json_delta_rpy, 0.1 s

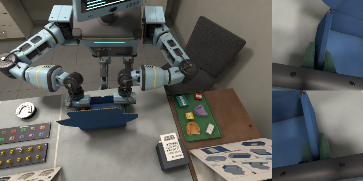R 523 -151 843, 49 4 -87, 6 -100 -1, 9. L 517 73 854, 51 -3 -86, 6 -99 8, 14. Base. Camera 848 93 1607, -54 6 -84, 5 100 4

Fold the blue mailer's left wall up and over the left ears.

{"right": {"grip": 0.04}, "left": {"grip": 0.11}}
